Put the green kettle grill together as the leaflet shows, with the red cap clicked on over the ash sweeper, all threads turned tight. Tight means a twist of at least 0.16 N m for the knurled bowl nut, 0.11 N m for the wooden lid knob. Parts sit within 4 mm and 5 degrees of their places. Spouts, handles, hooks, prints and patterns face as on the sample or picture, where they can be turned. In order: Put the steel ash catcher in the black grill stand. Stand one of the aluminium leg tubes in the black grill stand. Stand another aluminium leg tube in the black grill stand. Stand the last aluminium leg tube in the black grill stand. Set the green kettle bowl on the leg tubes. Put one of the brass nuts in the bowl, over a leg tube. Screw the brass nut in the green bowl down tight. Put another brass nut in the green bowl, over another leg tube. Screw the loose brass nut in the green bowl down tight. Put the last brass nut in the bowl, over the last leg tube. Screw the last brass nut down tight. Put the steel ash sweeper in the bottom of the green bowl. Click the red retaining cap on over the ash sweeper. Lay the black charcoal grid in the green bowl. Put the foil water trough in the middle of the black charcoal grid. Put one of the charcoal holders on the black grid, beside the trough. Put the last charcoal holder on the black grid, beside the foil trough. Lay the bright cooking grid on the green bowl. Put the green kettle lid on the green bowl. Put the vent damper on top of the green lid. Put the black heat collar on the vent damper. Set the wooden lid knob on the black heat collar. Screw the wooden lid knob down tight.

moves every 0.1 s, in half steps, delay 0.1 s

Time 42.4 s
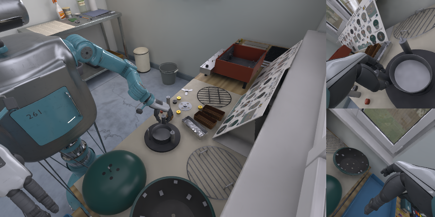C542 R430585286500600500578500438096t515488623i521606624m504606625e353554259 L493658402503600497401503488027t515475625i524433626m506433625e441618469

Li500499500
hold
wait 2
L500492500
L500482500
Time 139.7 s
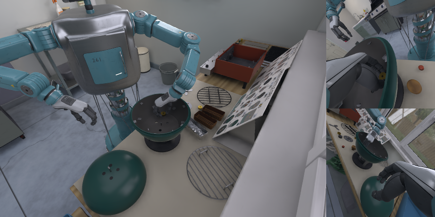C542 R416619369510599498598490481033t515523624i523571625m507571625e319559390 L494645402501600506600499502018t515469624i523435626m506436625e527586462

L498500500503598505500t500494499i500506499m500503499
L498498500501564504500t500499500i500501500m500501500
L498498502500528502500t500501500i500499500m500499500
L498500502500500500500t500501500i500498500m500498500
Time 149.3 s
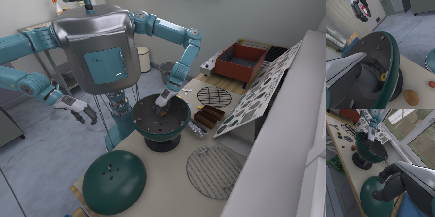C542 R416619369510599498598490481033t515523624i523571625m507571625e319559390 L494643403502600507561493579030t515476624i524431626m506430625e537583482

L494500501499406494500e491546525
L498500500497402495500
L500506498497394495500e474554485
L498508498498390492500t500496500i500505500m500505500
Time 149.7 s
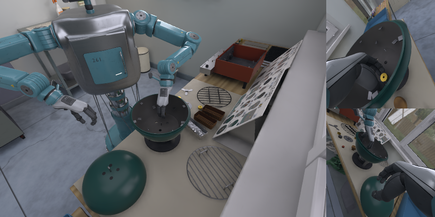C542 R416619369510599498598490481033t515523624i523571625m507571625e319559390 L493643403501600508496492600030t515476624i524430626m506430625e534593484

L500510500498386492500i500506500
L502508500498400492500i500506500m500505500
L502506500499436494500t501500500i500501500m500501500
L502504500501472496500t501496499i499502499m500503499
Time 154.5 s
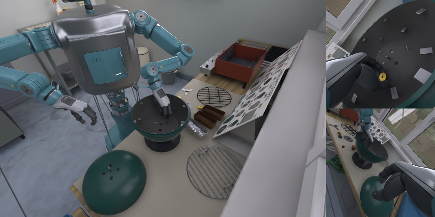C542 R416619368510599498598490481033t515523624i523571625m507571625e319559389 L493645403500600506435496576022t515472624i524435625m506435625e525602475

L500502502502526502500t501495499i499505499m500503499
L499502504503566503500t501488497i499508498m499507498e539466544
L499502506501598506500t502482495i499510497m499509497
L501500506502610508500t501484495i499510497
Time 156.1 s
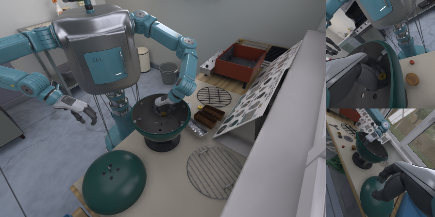C542 R416619369510599498598490481033t515523624i523571625m507571625e319559390 L494645402501600506597500476018t515469624i524436626m506436625e526588461

L496500501501562504500t500499500i500501500m500501500
L498500500500526502500t500499500i500499500m500499500
L498500500500502500500t500501500i500497500m500497500
L500498500500476498500i500497500m500497500
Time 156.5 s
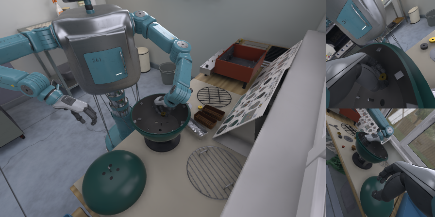C542 R416619369510599498598490481033t515523624i523571625m507571625e319559389 L494645402501600506581503442021t515472624i524436626m506435625e517587450

L502496500499434494500t500502500i500496500m500496500e545500551
L504492501499402494500t500504500i500495500m500496500
L505490503499390494500t500503500
L500490502499388494500m500499500e557492598
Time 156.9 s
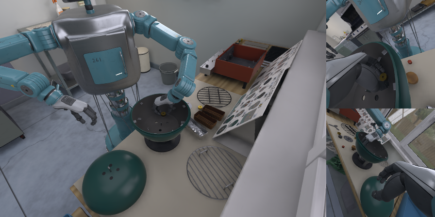C542 R416619369510599498598490481033t515523624i523571625m507571625e319559390 L494644403502600506600498498029t515475624i524430626m506430625e528587464

L498494500499388494500t500501500e548484594
L498496500499390494500
L498498500497398495500
L496498501497408497500
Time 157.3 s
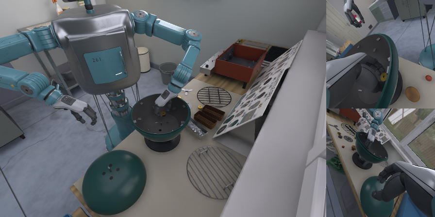C542 R416619369510599498598490481033t515523624i523571625m507571625e319559390 L494643403502600508578493562031t515476624i524430626m506430625e535585477

L494500501499410496500i500501499e504520536
L496500501499408494500e491550525
L500502500499402494500
L500506498497396495500
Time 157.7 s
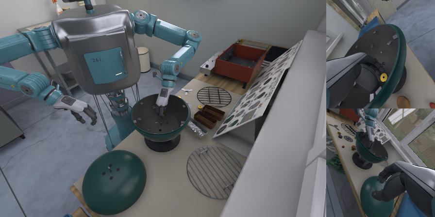C542 R416619368510599498598490481033t515523624i523571625m507571625e319559389 L493643403501600508515492599029t515475624i524431625m506430625e535591485

L498508498496390493500t500497500i500503500m500504500
L500510498498388490500
L500508500498404492500t500496500i500503500m500504500
L500506500499440494500t500497500i500503500m500504500
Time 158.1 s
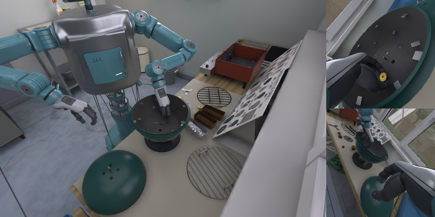C542 R416619369510599498598490481033t515523624i523571625m507571625e319559390 L493645403500600507449494586024t515473624i524433625m506433625e530598478

L502502500502476498500t500497500i500503500m500499500
L502502500502500500500t500501500i500499500m501500500
L500500502502530502500t501495499i499501500m500503499
L501502504501570504500t501491497i499503499m500505498
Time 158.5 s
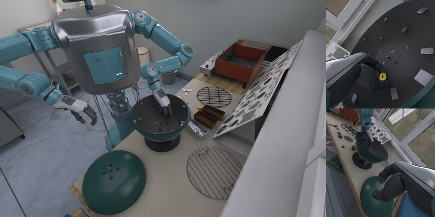C542 R416619369510599498598490481033t515523624i523571625m507571625e319559390 L493645403501600507441495581022t515471624i524434625m507434625e526601475

L501500504501598506500t501493498i499503499
L501500504502610508500t500494498i500504499
L500500502502608508500t499493498i499506498m500505498e531448536
L500500502502600508500t499491497m500506498e525442513
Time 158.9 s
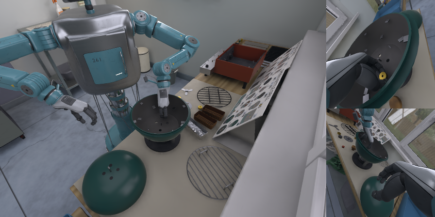C542 R416619369510599498598490481033t515523624i523571625m507571625e319559390 L494645403502600508501492600018t516468623i524434625m506435625e533595484

L500500502502592508500t499490497i499507498m500507498e517446492
L502500502502590508500t499488496i499508498m500508497
L502500502500590508500t499487496
L500500500502594508500
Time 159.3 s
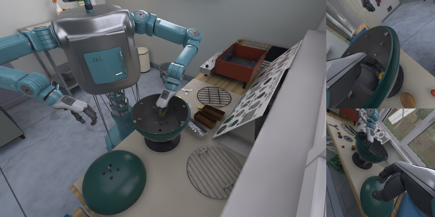C542 R416619368510599498598490481033t515523624i523571625m507571625e319559390 L494645403502600507569494572017t516467623i524434625m506435624e536585482

L500500500502602508500m500508497
L500500500502610508500t499488496
L500500500502612508500e454502406
L498498500501612506500
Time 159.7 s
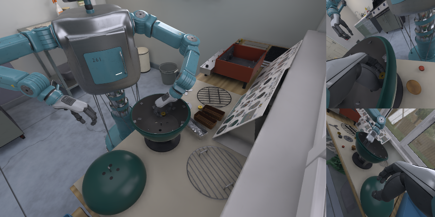C542 R416619369510599498598490481033t515523624i523571625m507571625e319559390 L494645403501600506600499505016t519467623i524435625m506436624e528588466

L498498498501612506500t495488496
L496498499501594506500
L496498499501552504500
L498498500t490487496m501506498
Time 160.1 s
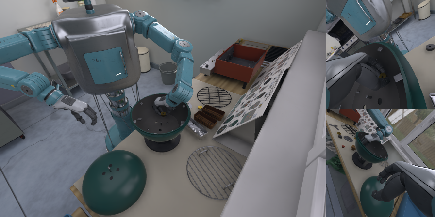C542 R416619368510600498598490481033t515523624i523571625m507571625e319559389 L494645402501600506584503447015t522467623i524436624m505437624e518587451

hold
Lt488487495
Lt494491497i499504499m501505498
L496500501500508500500t496496499i500502500m500502499
L496500501500512500500t501500500i500499500m500499500
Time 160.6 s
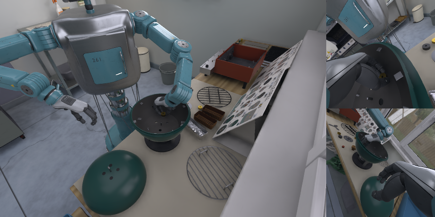C542 R416619369510599498598490481033t515523624i523571625m507571625e319559390 L494645402501600506584503446015t522467623i523436624m505437625e517587451

L498500500500504500500t499501500i500498500
L500500500500488498500t499501500i500497500m500498500
L502496500499450496500t498502500i500497500m500497500e536498539
L504492501498412492500t498502500m500497500
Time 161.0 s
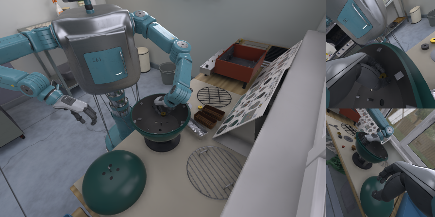C542 R416619369510599498598490481033t515523624i523571625m507571625e319559390 L493645402501600507584503445019t524469624i523435625m505435625e518587451

L505490503498390492500t498502500i500499500
L503490503499384494500t497503500m500498500
L500494502499384494500t496504500i500499500m501498500e553488599
L500496500497386495500
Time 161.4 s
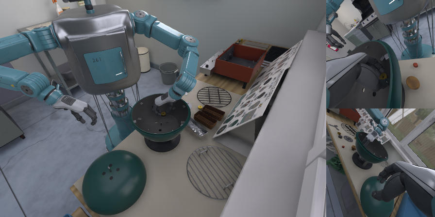C542 R416619369510599498598490481033t515523624i523571625m507571625e319559390 L494643403502600507597496523025t521472624i524433625m505432625e532586472

L498500500497394495500t497502501i500499501
L496504501497404495500t497501501i500499501
L496508501499410494500t497501501i500499501e504516536
L496510499499408496500t498501500i500499500e489548525
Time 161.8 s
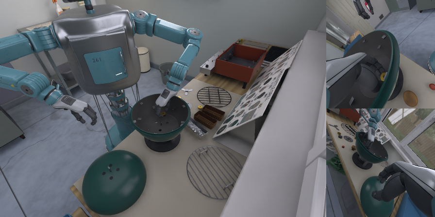C542 R416619369510599498598490481033t515523624i523571625m507571625e319559390 L494644403502600507556493582029t517475624i524431625m506431625e536585484

L498510498499406494500t499498500i500502500m500501501e479560509
L500506498497432497500t500495500i500506500m500504501
L500504500498470498500m500504500
L502502500t500496500i500506500m500506500
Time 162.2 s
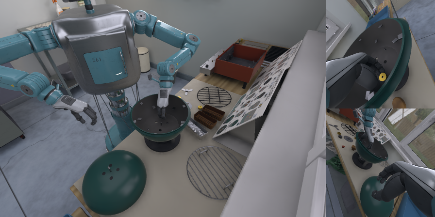C542 R416619369510599498598490481033t515523624i523571625m507571625e319559390 L493645403501600507506493600023t515472624i524434626m506433626e534593485

Lt500501500i500501500m500506500
Lt500500499i500502500m500501500
Lt501489497i499506498m500504498
Lt502476492i498512496m500509495
Lt502476492i498513496m500510495
Lt502477492i498513496m499511495
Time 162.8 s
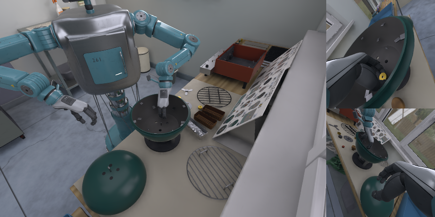C542 R416619369510599498598490481033t515523624i523571625m507571625e319559390 L493645403501600507505493600016t516469624i524438626m506437625e534593485

Lt502477491
Lt502476491i498513495
Lt502475491m500511495
Li498514495m500512495
L502500500500508500500t502474490
L500500500500528502500
L500502500501546504500t502470487i497516494m500514494
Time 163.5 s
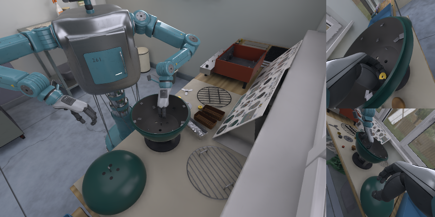C542 R416619369510599498598490481033t515523624i523571625m507571625e319559390 L493645403501600507510493599016t517469624i525438625m506437625e534593485

L500502500501554504500t501469487i497517494
L498500500501556504500t499469486
L498500500501556504500
L496500501501550504500t494470487i496519493m499511495
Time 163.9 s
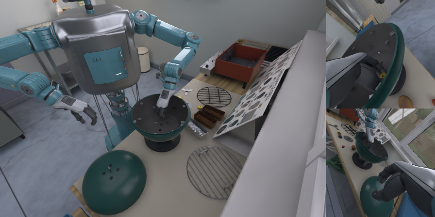C542 R416619368510599498598490481033t515523624i523571625m507571625e319559390 L494645402501600507545493589015t522468624i525437626m506439624e535590485

L496500501500530502500
L496500501
L496500501500502500500t493470487
hold
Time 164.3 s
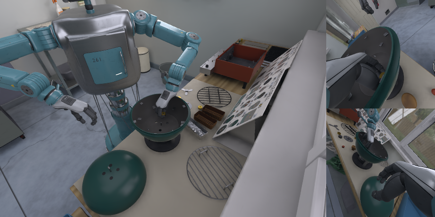C542 R416619369510599498598490481033t515523624i523571625m507571625e319559390 L494645402501600507560494580014t520468624i524437626m505440624e535590484

hold
L496500501500514500500
L498500500500530502500t494470487
L496500501500540502500
L496500501500542502500
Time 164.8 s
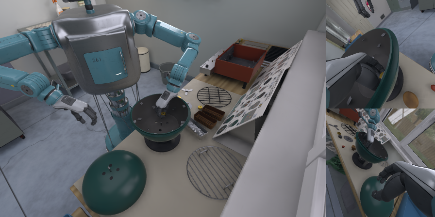C542 R416619368510599498598490481033t515523624i523571625m507571625e319559390 L494645402501600506573495569014t520468624i524436626m505441624e534590482

L495500503500530502500t492470487m501508496
hold
L495498503502506500500
hold
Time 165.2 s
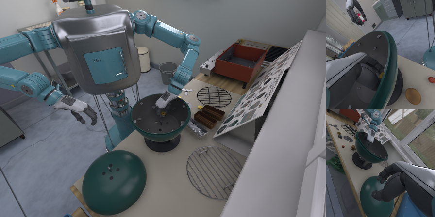C542 R416619368510600498598490481033t515523624i523571625m507571625e319559389 L494645402501600506580496559014t520467624i524436626m505441624e533591480

Lt491471486i497520492
L495498503500506500500t496482494i499513496m501505498
L495498503500512500500t499497499i500502499m500501499
L492498502t500501500i500499500m500499500
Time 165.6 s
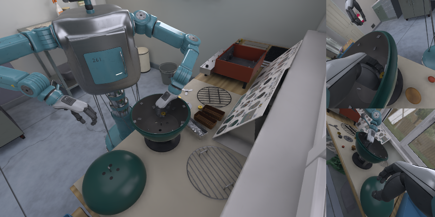C542 R416619368510599498598490481033t515523624i523571625m507571625e319559390 L494645402501600506582496558014t520468624i524436626m505441624e533591479

L492498502502500500500t499501500i499499500m500498500
L494496501502492500500t498501500i499498500m500497500
L497492503500488500500t498501500i500497500m500496500
L497492503500486498500t497506500i500494500m501492501
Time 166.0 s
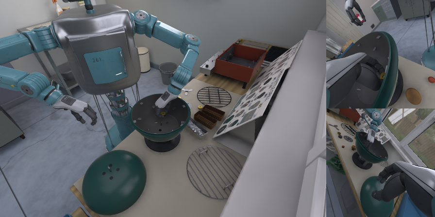C542 R416619369510599498598490481033t515523624i523571625m507571625e319559390 L493645402501600506580496560021t520472624i523433626m504438624e533591479

L498500500500486498500t496506500i500496500m501491501
L500506500500488498500t495500500i500507499m502497501
L502506502t497499500i500508499m501499500
Lm501500500
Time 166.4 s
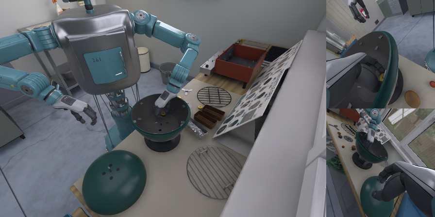C542 R416619369510599498598490481033t515523624i523571625m507571625e319559390 L493645402501600506575495566027t516475624i524434626m506431625e534591481

L500500502i500505500
Lt500490498i500504499m500504499
Lt502478494i499510497m500510497
Lt503468487i497515494m499515494
